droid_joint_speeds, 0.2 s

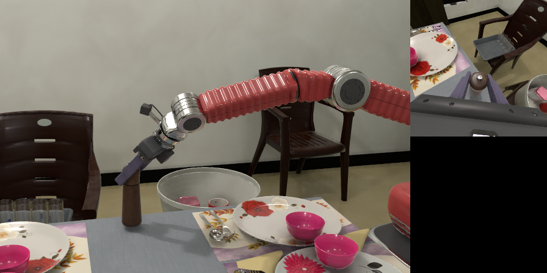R joints 5 65 39 -33 45 -127, 936 -188 889, 51 -43 -74, -65 -76 -1, 47. Camera 1069 1031 1378, -26 -92 -29, -96 27 3

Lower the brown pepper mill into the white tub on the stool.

[0.02, -0.16, -0.05, 0.11, 0.16, -0.17, 0.71]
